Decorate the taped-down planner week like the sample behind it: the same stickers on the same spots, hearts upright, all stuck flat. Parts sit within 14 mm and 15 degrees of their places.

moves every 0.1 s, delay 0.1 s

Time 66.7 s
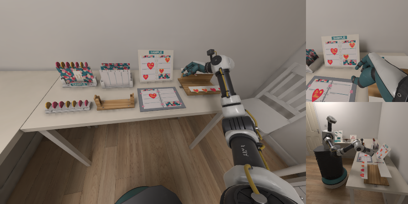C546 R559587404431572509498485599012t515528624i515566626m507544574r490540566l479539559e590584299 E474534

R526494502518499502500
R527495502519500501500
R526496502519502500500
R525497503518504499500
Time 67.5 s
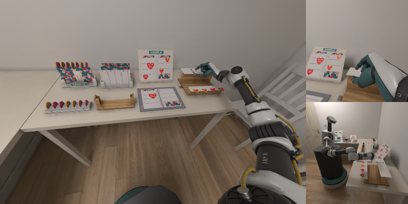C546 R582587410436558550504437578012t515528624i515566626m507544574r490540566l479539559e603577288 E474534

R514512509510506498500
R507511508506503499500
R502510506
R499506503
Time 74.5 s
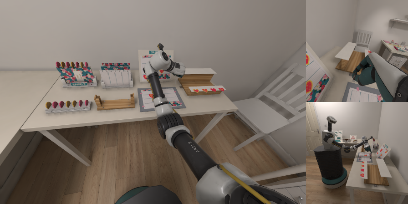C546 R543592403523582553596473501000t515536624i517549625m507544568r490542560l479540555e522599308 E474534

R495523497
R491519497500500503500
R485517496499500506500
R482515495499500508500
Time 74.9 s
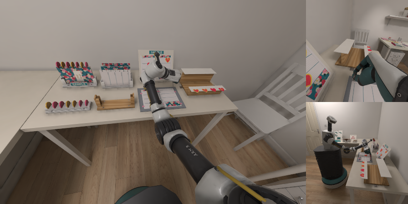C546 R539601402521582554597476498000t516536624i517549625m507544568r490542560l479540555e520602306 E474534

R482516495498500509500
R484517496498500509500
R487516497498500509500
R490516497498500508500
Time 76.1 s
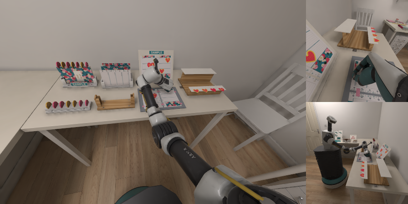C546 R530616401501587550600498502000t516536624i517549625m507544568r490542560l479540555e519606303 E474534

R500498500500487496500t500499500i500501500
R500498500500488497500t501497500i500503500
R498500499500493502500t500495500i499505500
R497502499499497507500t500488500i498519499m500500503r500500502l500500502
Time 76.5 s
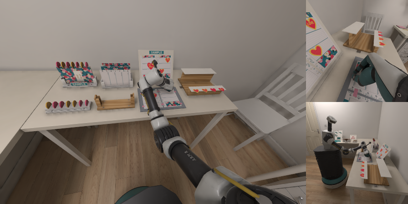C546 R529616401494587550598496517000t516533624i517548625m507544568r490542560l479540555e522609301 E474534

R498503498499500510500t500487500i498524499m500500505r500498503l500499502
R498502498499500510500t500488500i499515499m500500505r500498503l500499503
R498501497499500508500t500492500i499505501m500500502r500499503
R498500498499500505500t500495500m500500502l500500502
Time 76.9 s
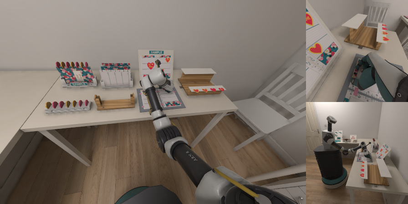C546 R528618400483586548598510518021t515520624i515568625m507544573r490540564l479539558e524610301 E474534

Rt500501500i500501500r500500502l500500502
R498500499499500501500t500507500i500500499m499500500r500501500l500501500
Rm500500498r500501499
Rt500506500i500499500m500500497r500501498l500500498
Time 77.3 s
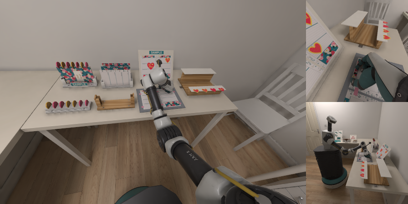C546 R527618401481586547598512517016t515525624i516568624m506544573r490541565l478540558e524609301 E474534

Rt500502500
R499499498t500497501i500504501
R498499498t499488501i499511501m500500502r500499502l501500501
R497499498t500484500i499516500r499500502
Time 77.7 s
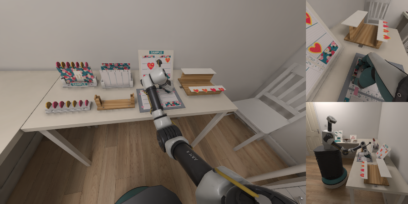C546 R527618400481586547598512517019t515523625i516570625m506544572r491541564l479539557e524609301 E474534

R497499498t500487499i499516500m500500503l500500502
R496500498t500492500i499514500r500500501
R494500498t500497500i499511500l500500501
R487500496i499510500
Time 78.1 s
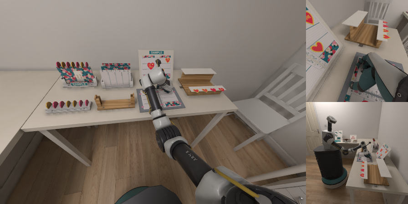C546 R525618400481586548598512517039t515509624i515583625m506543574r490540566l478539559e523609301 E474534

R479501495
R475501494
R477501495i499496500
R495501498i499494500
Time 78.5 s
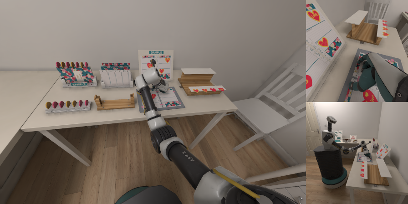C546 R517618399481586548598512517044t515509624i515594625m506543574r490540566l479539559e516608300 E474534

R516501502i499492500
R529501504i499493501
R532501505
R531500505
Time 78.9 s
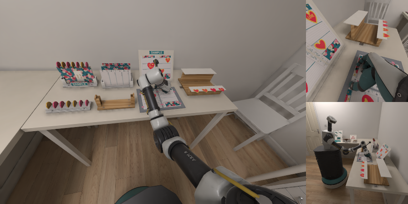C546 R526618400481586548598512517038t515509624i515580625m506543574r490540566l479539559e523609301 E474534

R528500504
R517495502i499506500
R507488500i499506500
R501476499
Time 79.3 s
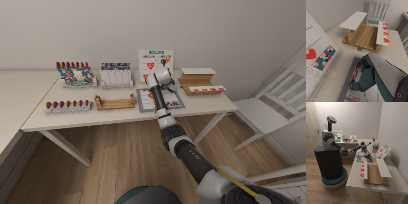C546 R533617401481586547598512517039t515509624i515584626m506543574r490540566l479539559e528609302 E474534

R500470498i501500500
R500478498
hold
R500498499
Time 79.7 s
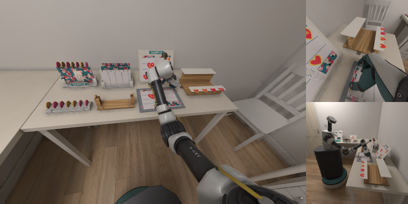C546 R534609401481586547598512517040t515509624i515585626m506543574r490540566l479539559e528605305 E474534

hold
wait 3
R500499500
hold
hold
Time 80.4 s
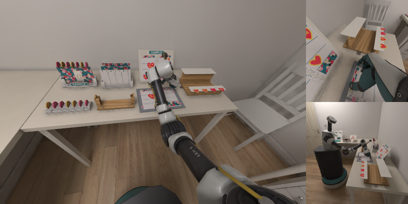C546 R534609402481586547598512517040t515509624i515585626m506543574r490540566l479539559e528605305 E474534

hold
R498490497502494498500t500512500i500489500
R498483497504488496500
R498483496505485495500t500511500i500489500
R497488496506485494500t500509500i500494500
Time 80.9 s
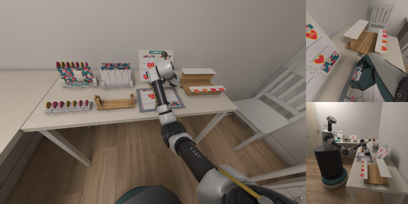C546 R533604401479585548595508529025t515519624i515575626m506543574r490540566l479539559e530607304 E474534

R496491497506484493500t500503500i500494500
R497491497506484492500t500503500i500495500
R497491496507485492500i500496499
R497492496507485492500t500506499i500493498m500500498r500500499l500500499
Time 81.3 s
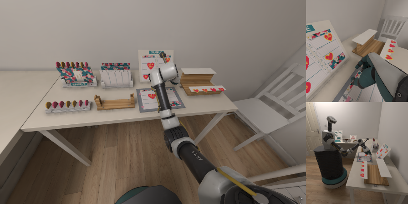C546 R532601400476583550586495550016t515525624i515568626m506543574r490540566l479539559e534612300 E474534

R497493496507485492500t500502499i500497499m499500500r499500500l501500500
R497493497507485492500t500505499i500495499m500500499r500500499l500500499
R497493497507486491500t500498501i500503501m500500501r500500501l500500501
R497493497508486491500t500503500i500499500m500500499r501500500l501500500
